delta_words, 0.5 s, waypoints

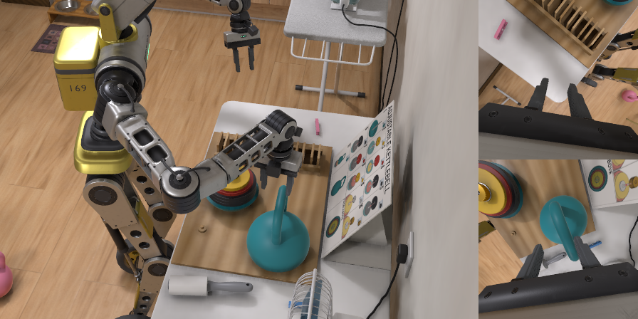R 100 1216 1173, 0 100 0, 94 0 -35, 56. L 22 1262 1764, 10 93 -36, -97 0 -26, 36. Base. Camera 2204, 0 69 72, 100 0 0

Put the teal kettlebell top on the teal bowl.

R right 11 down 6 near 18 ccw 9 L right 0 B500500500
